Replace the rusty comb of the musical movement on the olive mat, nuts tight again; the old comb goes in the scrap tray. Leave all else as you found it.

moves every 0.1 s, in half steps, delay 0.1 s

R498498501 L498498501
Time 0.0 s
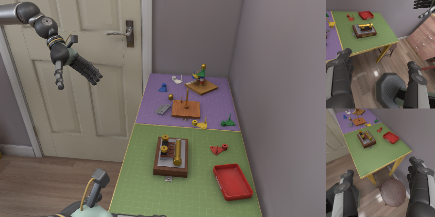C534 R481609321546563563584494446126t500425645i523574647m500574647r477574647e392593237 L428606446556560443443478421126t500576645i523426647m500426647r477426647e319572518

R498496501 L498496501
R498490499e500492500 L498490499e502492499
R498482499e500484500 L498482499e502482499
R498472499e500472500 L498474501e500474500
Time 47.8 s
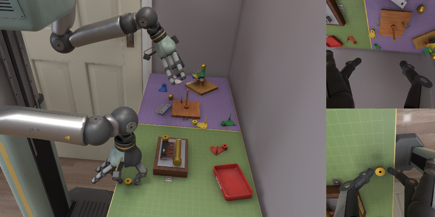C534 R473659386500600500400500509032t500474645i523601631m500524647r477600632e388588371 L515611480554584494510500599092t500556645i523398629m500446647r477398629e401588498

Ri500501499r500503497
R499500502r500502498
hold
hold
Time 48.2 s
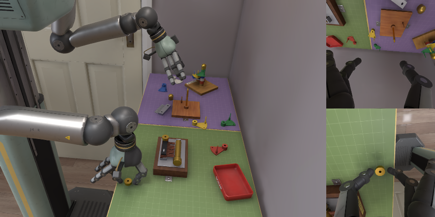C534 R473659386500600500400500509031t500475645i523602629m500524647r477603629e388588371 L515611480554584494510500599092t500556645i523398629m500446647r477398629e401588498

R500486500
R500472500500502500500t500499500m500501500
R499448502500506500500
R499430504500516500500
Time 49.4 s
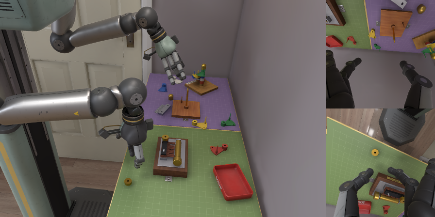C534 R479641393500600500469500595033t500474645i523603629m500525647r477603629e391589376 L515611480554584494510500599092t500556645i523398629m500446647r477398629e401588498

R516488519500598500500
R516490519500598500500
R516490520500596500500
R514490521500596500500
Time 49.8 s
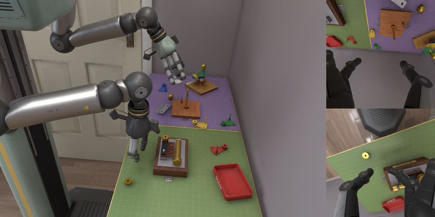C534 R483639397500600500541501591033t500474645i523603629m500525647r477603629e397590370 L515611480554584494510500599092t500556645i523398629m500446647r477398629e401588498

R514492519500596500500
R514494521499598498500
R514494521499598498500
R516494519500598500500
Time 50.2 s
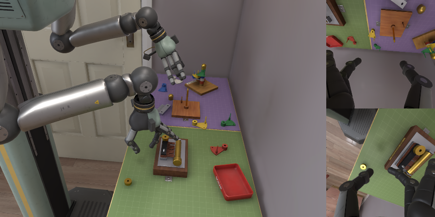C534 R486637402500600499591500541033t500474645i523603629m500525647r477603629e404590366 L515611481554584494510500599092t500556645i523398629m500446647r477398629e401588498

R516494520502598499500
R514494521502598499500
R514496521500598500500
R516496520500596500500
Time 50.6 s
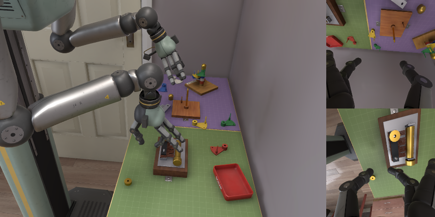C534 R490636406500600500595501468033t500474645i523603629m500525647r477603629e412590365 L515611481554584494510500599092t500556645i523398629m500446647r477398629e401588498

R516498519499596498500
R514498521499598498500
R514498519500596500500e548494499
R514498521500598500500
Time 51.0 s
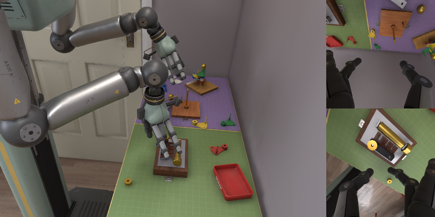C534 R493636411500600500550500413033t500474645i523603629m500525647r477603629e421590364 L515611481554584494510500599092t500556645i523398629m500446647r477398629e401588498

R516498519500596500500
R516498520500596500500
R514500521500596500500
R514500521500598500500
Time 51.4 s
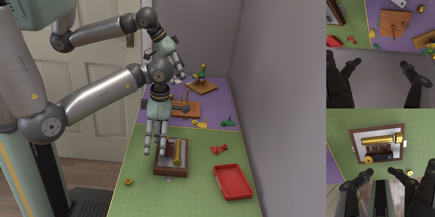C534 R497636415500600500480500402033t500474645i523603629m500525647r477603629e430588365 L515611481554584494510500599092t500556645i523398629m500446647r477398629e401588498

R514500521500598500500
R514500519499596498500e522494521
R513500517499586498500e508498523
R511500516500576500500
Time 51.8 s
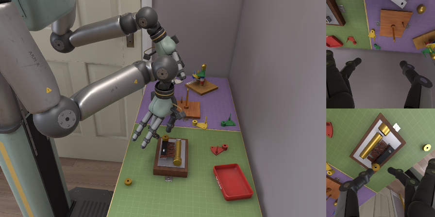C534 R501637420500600500420500440033t500474645i523603629m500525647r477603629e437586368 L515611481554584494510500599092t500556645i523398629m500446647r477398629e401588498

R507498510502554499500
R504498505500532500500
R501498502500516500500
hold
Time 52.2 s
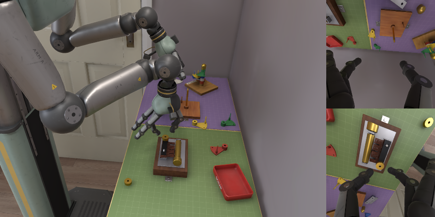C534 R502637422500600500404500472033t500474645i523603629m500525647r477603629e440585372 L515611481554584494510500599092t500556645i523398629m500446647r477398629e400588499

R498500499
hold
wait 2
R498498499
hold
